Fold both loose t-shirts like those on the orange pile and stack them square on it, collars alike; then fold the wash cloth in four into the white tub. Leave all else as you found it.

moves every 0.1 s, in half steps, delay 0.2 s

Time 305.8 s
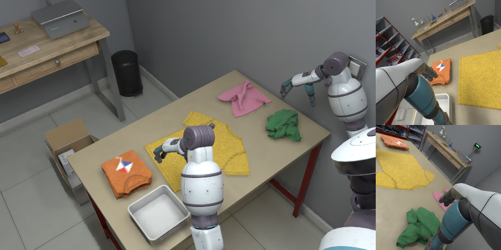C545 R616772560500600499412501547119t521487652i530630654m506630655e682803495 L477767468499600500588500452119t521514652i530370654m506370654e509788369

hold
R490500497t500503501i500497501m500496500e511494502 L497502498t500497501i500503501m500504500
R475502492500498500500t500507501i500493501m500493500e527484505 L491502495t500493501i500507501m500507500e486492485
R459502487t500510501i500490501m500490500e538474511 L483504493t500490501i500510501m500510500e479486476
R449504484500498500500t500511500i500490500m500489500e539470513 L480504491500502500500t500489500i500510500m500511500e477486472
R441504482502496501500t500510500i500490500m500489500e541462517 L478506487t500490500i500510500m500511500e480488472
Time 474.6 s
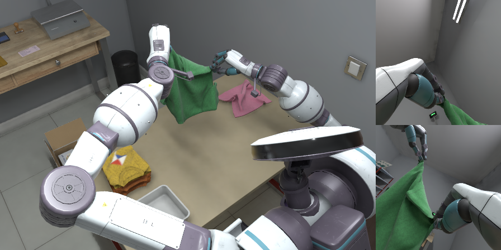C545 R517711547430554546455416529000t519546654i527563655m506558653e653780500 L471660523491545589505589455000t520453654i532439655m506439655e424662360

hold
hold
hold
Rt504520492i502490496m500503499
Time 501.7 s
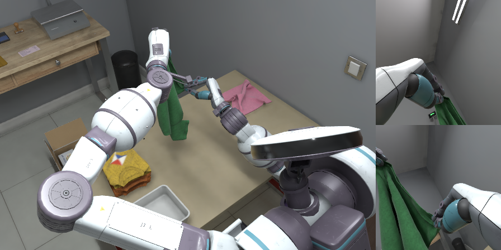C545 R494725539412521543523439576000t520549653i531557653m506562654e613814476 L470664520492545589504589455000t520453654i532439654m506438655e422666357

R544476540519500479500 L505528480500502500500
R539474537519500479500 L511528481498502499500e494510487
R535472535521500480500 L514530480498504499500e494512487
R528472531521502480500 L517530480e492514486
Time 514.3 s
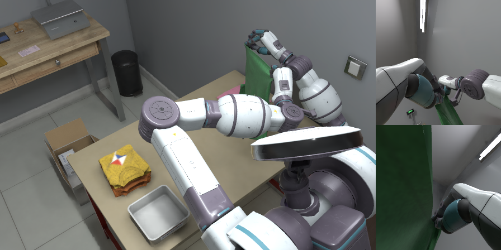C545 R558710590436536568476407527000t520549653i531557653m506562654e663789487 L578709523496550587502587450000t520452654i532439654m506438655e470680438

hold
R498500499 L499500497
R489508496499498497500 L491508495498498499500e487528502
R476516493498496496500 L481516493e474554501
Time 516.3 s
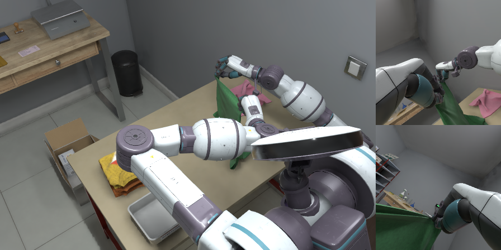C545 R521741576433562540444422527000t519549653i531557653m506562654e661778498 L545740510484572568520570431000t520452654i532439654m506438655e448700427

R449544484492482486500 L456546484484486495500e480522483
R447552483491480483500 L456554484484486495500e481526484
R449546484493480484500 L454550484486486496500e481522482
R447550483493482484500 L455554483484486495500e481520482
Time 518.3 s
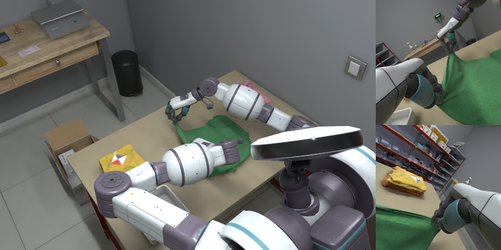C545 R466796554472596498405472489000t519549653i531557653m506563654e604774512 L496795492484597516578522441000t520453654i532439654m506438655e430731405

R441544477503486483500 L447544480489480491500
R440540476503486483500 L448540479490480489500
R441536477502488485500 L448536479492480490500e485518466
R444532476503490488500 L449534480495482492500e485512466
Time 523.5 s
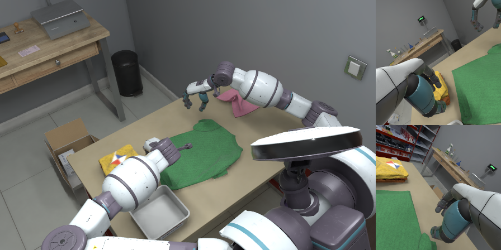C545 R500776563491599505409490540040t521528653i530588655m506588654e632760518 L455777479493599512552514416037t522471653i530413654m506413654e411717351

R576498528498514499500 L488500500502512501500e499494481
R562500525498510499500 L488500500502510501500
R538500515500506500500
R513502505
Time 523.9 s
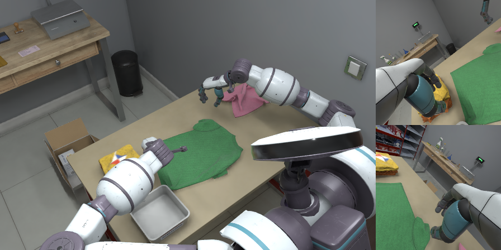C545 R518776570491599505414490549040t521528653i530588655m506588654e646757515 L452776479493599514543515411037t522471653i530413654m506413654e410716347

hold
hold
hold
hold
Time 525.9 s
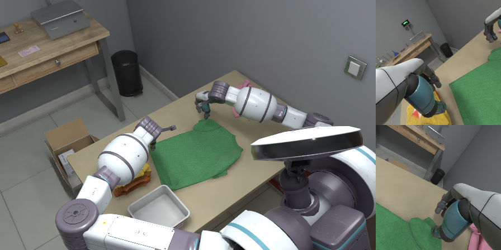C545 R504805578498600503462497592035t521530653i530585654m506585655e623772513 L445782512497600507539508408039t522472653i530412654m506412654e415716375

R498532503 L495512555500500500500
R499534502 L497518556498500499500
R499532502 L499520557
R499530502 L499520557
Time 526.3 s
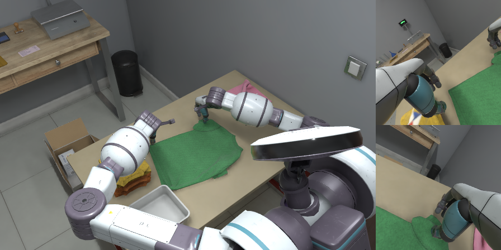C545 R504812578499600503466497594035t521530653i530585654m506585655e622775511 L444785523498600506539506408039t522472653i530412654m506412654e419718386

R499528502 L499520553500498500500e523508548
R500524500 L502520548e524504546
R500518500 L503514541500500500500
R500514500 L501512533
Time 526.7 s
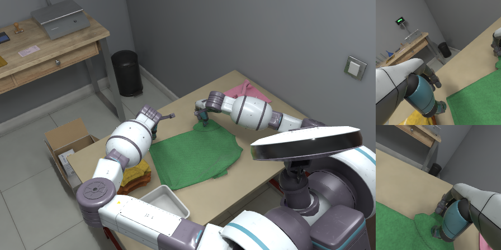C545 R504818578499600503466497594035t521530653i530585654m506585655e621777510 L444789535499600505539505408039t522472653i530412654m506412654e424720396

R501512498 L501508519
hold
hold
L498500499
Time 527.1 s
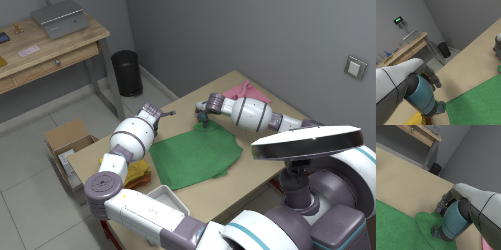C545 R504820578499600503466497594035t521530653i530585654m506585655e621778510 L445791539499600505539505408039t522472653i530412654m506412654e426722401

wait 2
R499502497t500503500i500497500m500496499
R501502494t500505500i500496500m500494499
R502504492i500496500
R503502495t501504500i500496500m500496500
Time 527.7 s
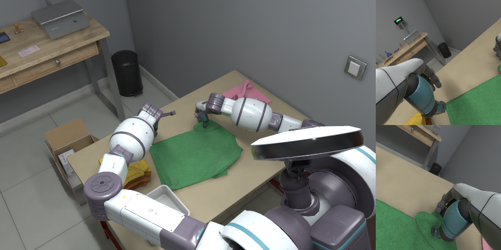C545 R504820578499600503466497594029t521533653i530583654m506582654e622778509 L444791539499600505539505408039t522472653i530412654m506412654e426722400

R502502497t500503500i500496500m500496500
R502502497t500503500i500496500m500496500
R502502497i500495500m500496500
R502502497t500503500i500495500m500496500
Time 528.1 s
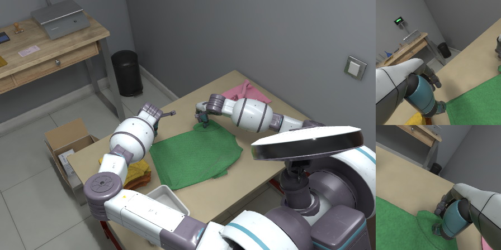C545 R504820577499600503466497594021t521537653i530579654m506578654e622778509 L444791539499600505539505408039t522472653i530412654m506412654e426722400

R502502497i500495500m500496500
R502502497t500503500i500495500m500496500
Ri500495500m500496500
R501502498t500503500i500495500m500496500
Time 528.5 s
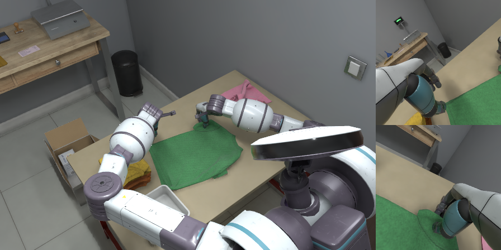C545 R505820576499600503466497594011t521541653i530572655m506572654e623779509 L444791539499600505539505408039t522472653i530412654m506412654e426722400

Ri500495500m500496500
Rt500503501i500495500m500495500
R500502500t500503500i500494499m500495500
Rt500505500i500494499m500495500
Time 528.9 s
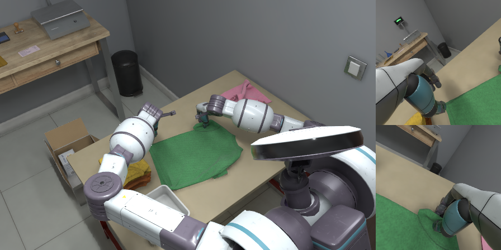C545 R505820575499600503466497594005t521543653i530567655m506568654e623779509 L444791539499600505539505408039t522472653i530412654m506412654e426722400

Rt500506500i500494499m500495500
Rt500503499i499497499m500499499
Rt501508498i499493498m500497499
Rt501513496i499490497m501495498
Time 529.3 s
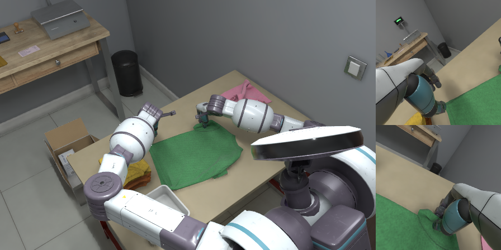C545 R505820575499600503466497594000t521544654i531565656m506564655e623779509 L444791539499600505539505408039t522472653i530412654m506412654e426722400

hold
hold
hold
R498500508t501516496i499490496 L500502504
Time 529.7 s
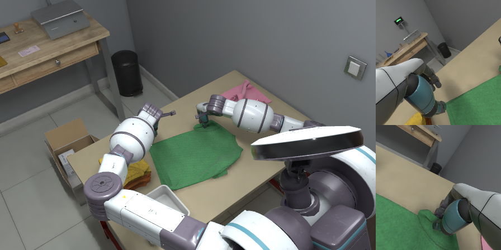C545 R505820575499600503466497594000t521543654i530564655m506563655e623779509 L444791539499600505539505408039t522472653i530412654m506412654e426722400

R498498515498500499500t502524492i499484494m500493496 L500504507
R496496523t504531488i498479491m500490495 L498506511498500499500
R494492526497500501500t504531488 L497506512
R494492529497500501500e484486511 L499506513
R493492531497500498500t504532488 L501508514
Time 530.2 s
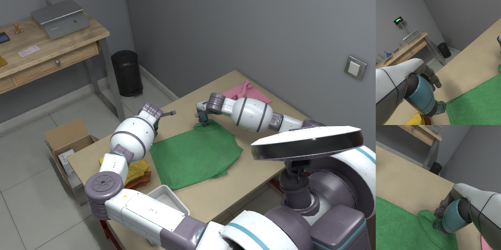C545 R504819579500600501466498594000t521544654i534560654m505561654e621777510 L444792541499600504539504408039t522472653i530412654m506412654e427722402

R493494535 L498508515499500502500
R491496539500498500500 L498508515
R493498540i494484493 L498508515
R492498537502498501500 L500508516
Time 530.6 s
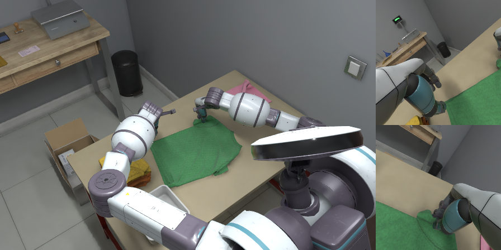C545 R503818585501600500466501594000t520544654i534559654m505561654e616775512 L444793544499600504539504408039t522472653i530412654m506412654e429723405

R495496525502498501500 L500506516
R496492514m502491495 L500508516
R501484503503498502500 L498508515
R503474495503496502500 L500508516
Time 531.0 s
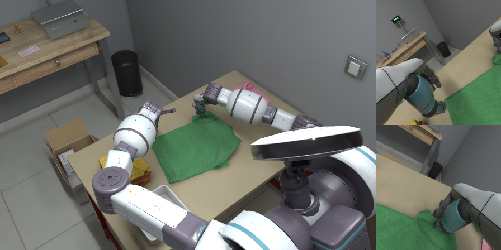C545 R502817592500600500464500593000t520545654i533560654m505561654e613773513 L444795547498600504539504408039t522472653i530412654m506412654e431725408

R506466490504496500500 L500508516
R506462485504498500500 L500508516
R507464483505498503500 L498508515
R507468483505498503500e525490505 L499508513
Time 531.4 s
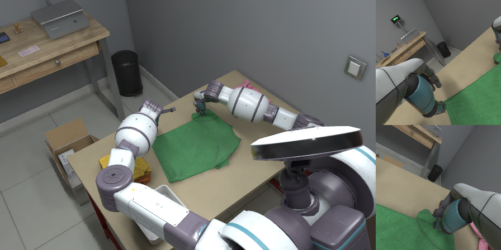C545 R502811590499600503462497592000t520545654i533560654m506561654e616772513 L444797551498600504539504408039t522472653i530412654m506412654e434726411

R507474481505498503500 L501508514e509498512
R508476479505500503500 L499508513
R512482475505500503500 L499506513
R513482473506500501500 L500506512
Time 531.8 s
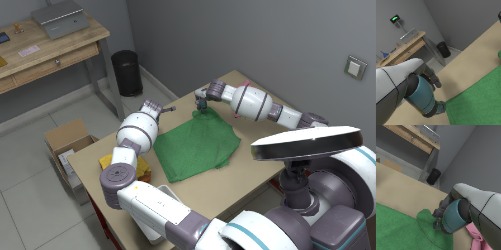C545 R503805587497600507461492592000t520545654i533560654m506561654e622771514 L444798553499600504539504408039t522472653i530412654m506412654e436726414

R513486473506500501500 L501504510
R511488474505500503500 L499504509
R509492477503500502500 L498504508
R507496481503500502500 L499504506
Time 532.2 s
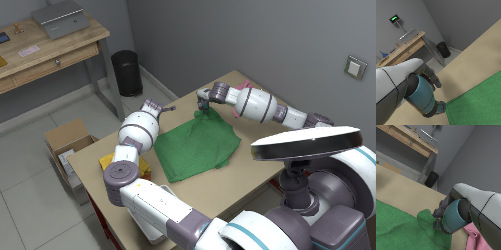C545 R506801581495599512462487591000t520545654i533560654m506561654e627772513 L444799556498600504539504408039t522472653i530412654m506412654e438727416

R504498489
hold
L500500500
hold
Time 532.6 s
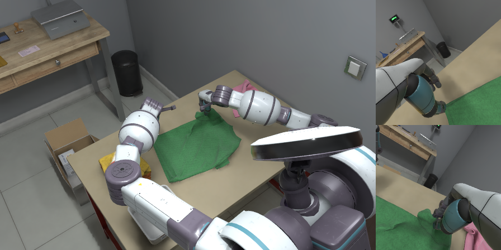C545 R507801579494599514462485591000t520545654i533560654m506561654e630773512 L444800557498600504539504408039t522472653i530412654m506412654e438727417

hold
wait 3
R504498493498500499500 L502506501498500499500
R508494486497500498500 L503514502497500498500
R508492482495500497500 L508520502497500498500
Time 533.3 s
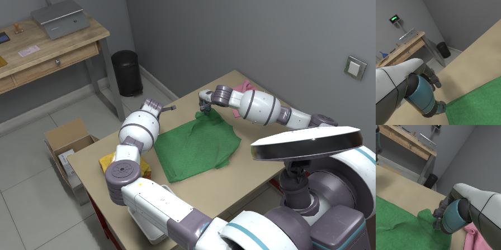C545 R507801578494599513462485591000t520545654i534560654m506561654e630772512 L444800557499600504539504408039t522472653i530412654m506412654e438728417

R509492480495500497500 L508520502497500498500
R510490478495500497500 L508520502495498497500
R512490479494500499500 L508522502495498497500
R512490479492500498500 L508522502494500499500
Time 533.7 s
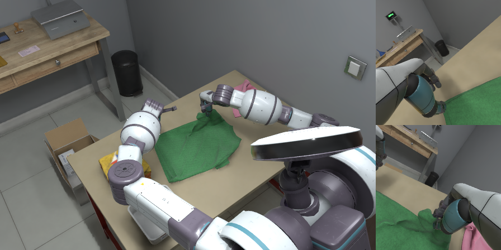C545 R509799574496599510462489592000t520545654i533560654m506561654e631772512 L445804557500600500539500408039t522472653i530412654m506412654e440730419

R511492481493500496500e509488505 L508522502494500499500
R508492482495500497500 L508518502
R506492485497500498500 L506516501497500498500
R504496489 L502510501
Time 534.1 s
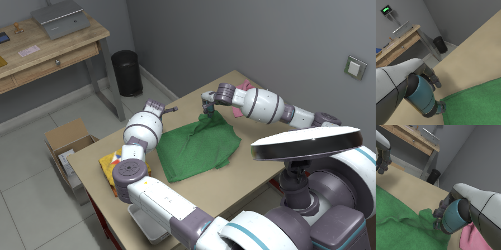C545 R512797570498600506461493592000t520545654i533560654m506561654e633770513 L447809557502600497540496408039t522472653i530412654m506412654e443732422

hold
R500500500498500499500
hold
hold
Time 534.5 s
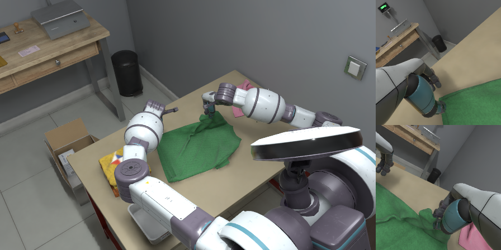C545 R512797568498600505461495592000t520545654i533560654m506561654e633770513 L447810558502600496539495408039t522472653i530412654m506412654e444733422

hold
L506500501498500499500
L513500505497500498500
L519502507494500499500e517492519
L521504508492500498500
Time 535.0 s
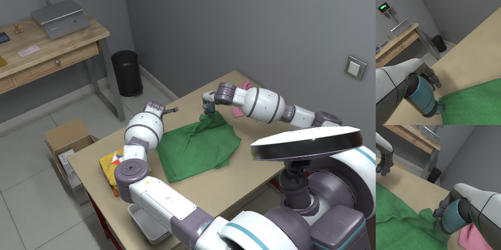C545 R512796568498600505461495592000t520545654i533560654m506561654e633770513 L448810558503600495539494408039t522472653i530412654m506412654e445733423

L521504508490500497500
L524506507491500495500
L524506507491500495500
L520510505490500497500
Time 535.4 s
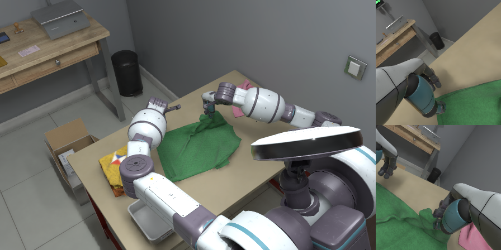C545 R512796568498600505461495592000t520545654i533560654m506561654e633770513 L453811559505599489539488409039t522472653i530412654m506412654e449733428

L520510505490500497500
L520512502490500497500
L520512502491500495500
L517514498491500495500
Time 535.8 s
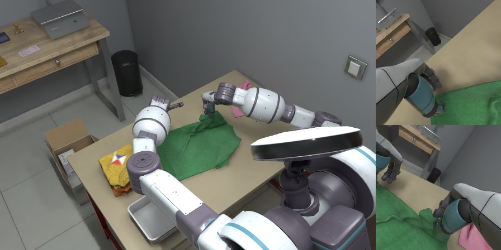C545 R512796568498600505461495592000t520545654i533560654m506561654e633770513 L458813560508598482539480410039t522472653i530412654m506412654e455734432

L517516498
L515518495
L513514487
L508504479
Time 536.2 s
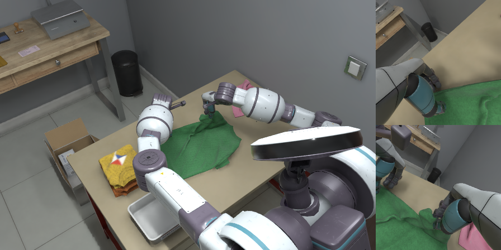C545 R512796568498600505461495592000t520545654i533560654m506561654e633770513 L461816559510597478538475411039t522472653i530412654m506412654e458736434

L498500480
L490498485e484490488
L482500487
L477500489
